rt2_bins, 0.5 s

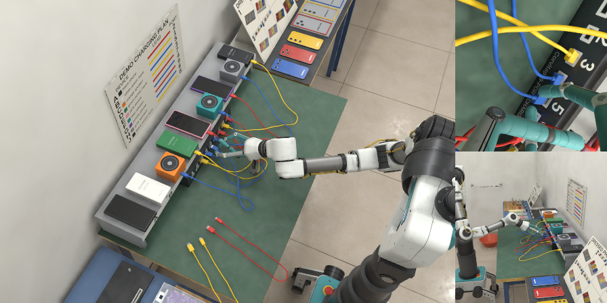R 656 -221 31, 82 0 -57, 57 0 82, 45, tips 0 54 154, 15 8 200, -14 8 200. Base. Camera 223 572 1385, 25 -49 -83, -90 -44 -1

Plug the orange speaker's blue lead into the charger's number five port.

0 128 128 128 128 128 128 215 128 128 128 120 123 125 134 125 126 128 128 128
